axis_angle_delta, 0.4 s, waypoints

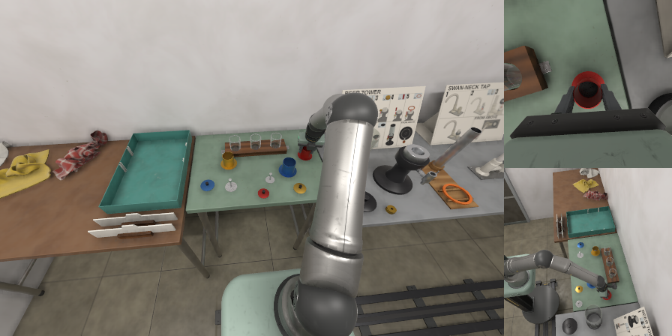R 675 -194 41, 25 -6 -97, -21 -98 0, 47. Base. Camera 10 143 725, 64 -6 -76, -9 -100 0

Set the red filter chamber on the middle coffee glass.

position: 0.0 0.0 0.9; gripper: 3.7
base: 0.0 0.0 0.0
